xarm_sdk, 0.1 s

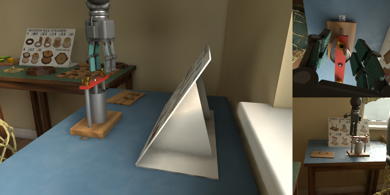R 555 87 190, 0 0 -100, 91 -41 0, 50. Base. Camera 739 -646 329, -5 95 -32, 100 5 0
arm.set_servo_cartesian([554.9, 87.0, 190.2, -179.8, -0.2, 65.9])
arm.set_gripper_position(382)
base.move(0.0, 0.0, 0.0)

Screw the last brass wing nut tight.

arm.set_servo_cartesian([555.0, 86.8, 190.3, -179.8, -0.2, 79.4])
arm.set_gripper_position(78)
